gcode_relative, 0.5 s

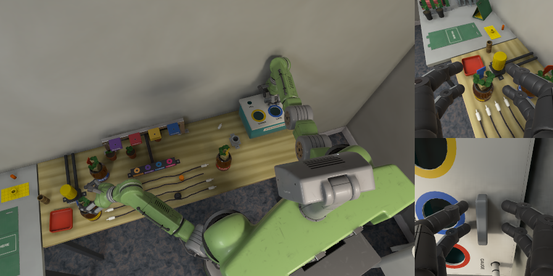R 632 -448 144, -4 0 -100, 98 -20 -4, 44, tips 19 -28 147, 18 32 145, -18 34 145, -18 -28 146. L 523 545 282, 48 66 -57, 81 -59 0, 57, tips 18 37 147, 18 -37 147, -18 -37 147, -18 37 147. Base. Camera -3 323 1446, 40 -25 -88, -49 -87 2

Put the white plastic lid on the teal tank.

T1 G91 G1 X-0.2 Y9.7 Z31.0 A0.6 B-0.6 C-0.7 S42.4
T1 M100 (index) 0.0 -7.7 0.6
T1 M100 (middle) 0.0 -9.3 0.9
T2 G91 G1 X0.4 Y-0.1 Z-0.1 A0.0 B0.0 C0.0 S56.7
